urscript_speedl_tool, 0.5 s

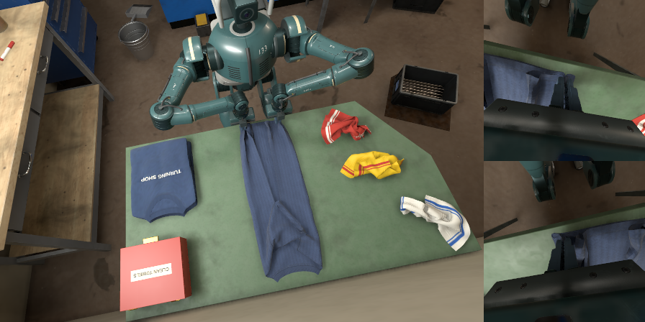R -75 1027 601, 1 100 -1, 98 0 18, 3. L 91 1026 629, 2 100 0, 98 -1 19, 4. Base. Camera 1843, -7 92 38, 100 8 0

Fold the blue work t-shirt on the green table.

speedl(in_tool([-0.024, -0.002, -0.035, 0.00, -0.04, 0.00]), a=5) # right
rq_move(241) # right
speedl(in_tool([-0.022, 0.002, -0.036, 0.00, -0.04, 0.00]), a=5) # left
rq_move(240) # left
set_base([0.000, 0.000, 0.000])
